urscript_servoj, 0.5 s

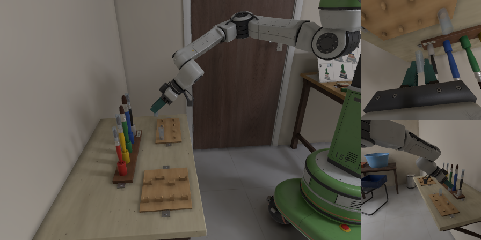R joints 81 97 -109 94 -130 43 -110, 852 -383 121, 62 -39 -68, 53 85 -1, 20. Torso joints 388. Camera 1158 489 526, -39 -80 -46, -89 46 -4
servoj([1.4084, 1.7001, -1.9038, 1.6373, -2.2711, 0.7493, -1.9260])
rq_move(200)
set_torso([0.388])

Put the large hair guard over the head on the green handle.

servoj([1.2446, 1.8019, -1.8239, 1.4950, -2.0023, 0.7638, -2.1277])
rq_move(205)
